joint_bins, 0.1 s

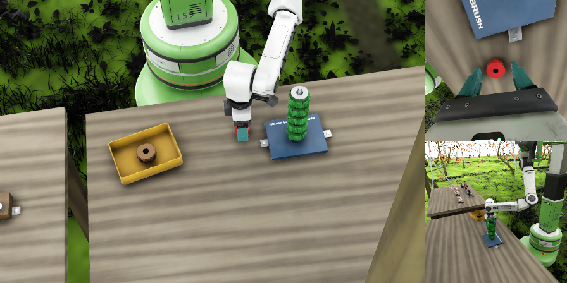R joints -71 48 97 95 -47 -89 68, 727 57 28, 0 0 -100, 99 -12 0, 64. Torso joints 538. Base. Camera 1765 -123 1522, -56 5 -83, 18 98 -6

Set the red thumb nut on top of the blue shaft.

128 127 129 127 129 129 128 174 128 128 128 128
